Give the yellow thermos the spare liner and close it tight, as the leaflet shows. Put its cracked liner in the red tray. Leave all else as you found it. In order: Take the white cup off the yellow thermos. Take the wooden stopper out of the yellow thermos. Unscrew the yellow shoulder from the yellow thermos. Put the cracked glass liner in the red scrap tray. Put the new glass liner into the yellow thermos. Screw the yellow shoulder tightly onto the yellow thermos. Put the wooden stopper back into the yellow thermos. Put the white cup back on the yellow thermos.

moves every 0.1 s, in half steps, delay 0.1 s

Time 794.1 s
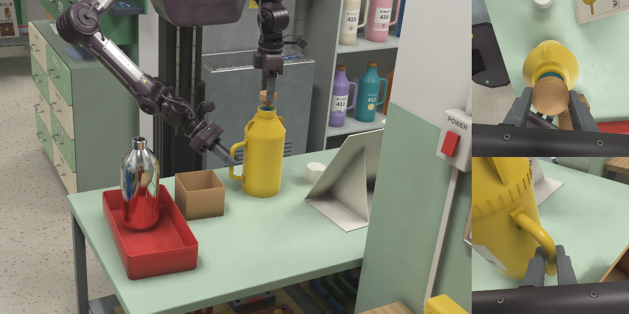C526 R511708668579554470464500407014e401618686 L530663680500600500519500402046e571570738

L501508503
L501518503
L499524502
L499526502
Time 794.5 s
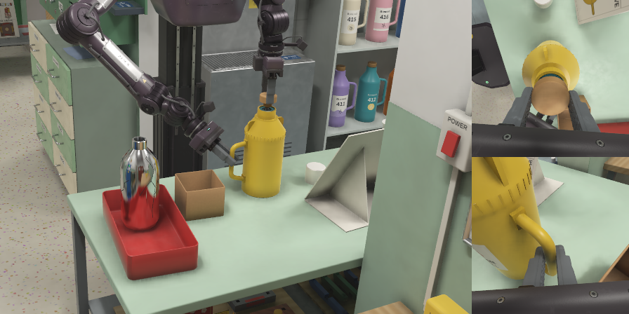C526 R511708668579554470464500407014e401618686 L531666680500600500519500402046e570572737

L501524503
L501520503
L501518503
L501524503
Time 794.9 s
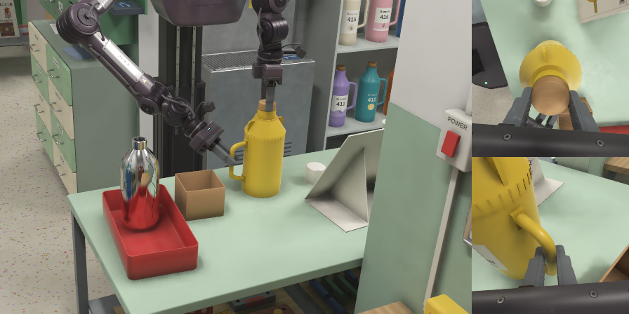C526 R511708668579554470464500407014e401618686 L530669680500600500519500402046e570573737

hold
L503520503
L503510503
L502500505
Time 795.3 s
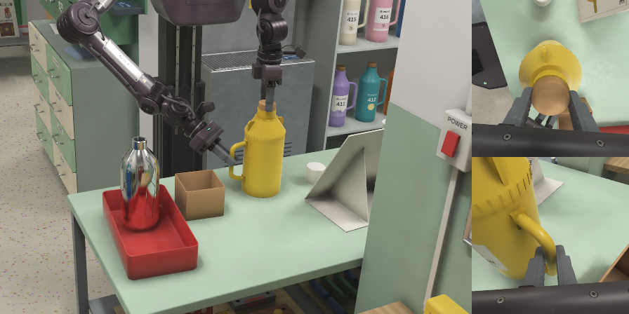C526 R511708668579554470464500407014e401618686 L530670680500600500519500402046e570574737

L502498505
hold
hold
L502496505500500500520
hold
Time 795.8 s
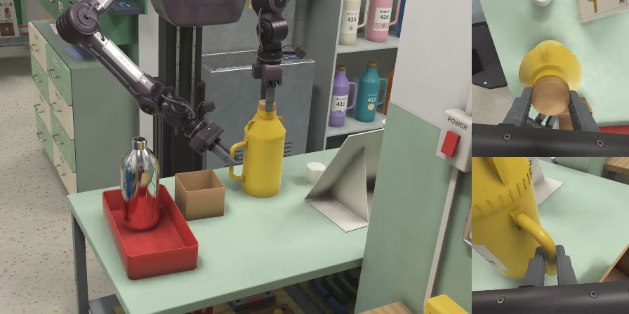C526 R511708668579554470464500407014e401618686 L530670680500600500519500402046e571574737

hold
hold
L501498503
L499498502
hold
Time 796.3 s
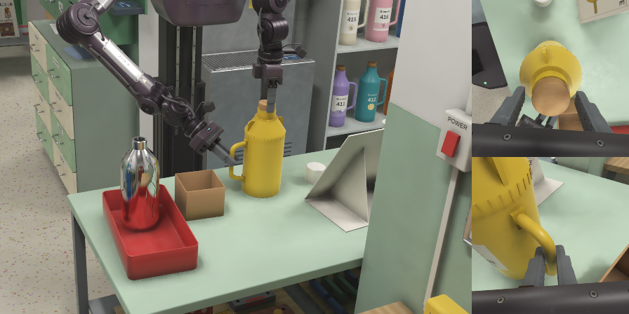C526 R511708668579554470464500407014e401618686 L531670680500600500519500402066e571573737

hold
hold
hold
L501480503
L506464506500500500512
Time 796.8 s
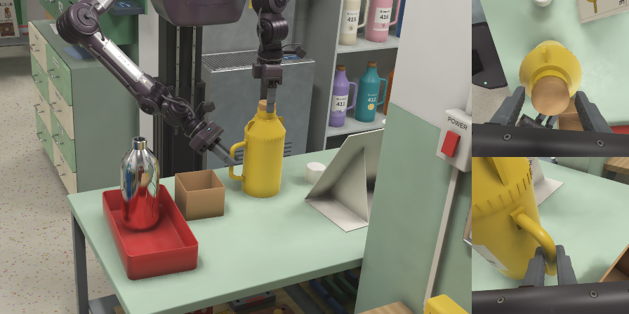C526 R511708668579554470464500407014e401618686 L530668680500600500519500402066e570573737

L530460517
L558470529
L582482538
L595494544e555492554
